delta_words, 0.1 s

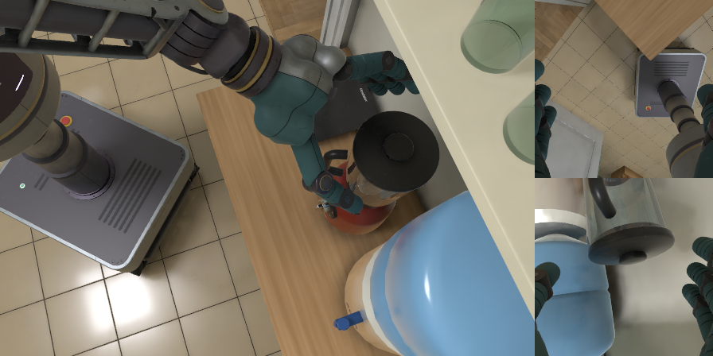R 165 652 262, 75 64 -17, 36 -17 92, 180, tips 0 -105 232, 37 103 235, 0 103 235, -37 103 235. L -88 672 632, 0 100 0, -44 0 -90, 202, tips 0 120 232, 37 -117 234, 0 -117 234, -37 -117 234. Camera 1063, 0 96 29, 100 0 0

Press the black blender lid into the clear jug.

R left 48 up 12 away 9 tipleft 1t500500500i500501500m500501500r500501500 L right 0 tipaway 0
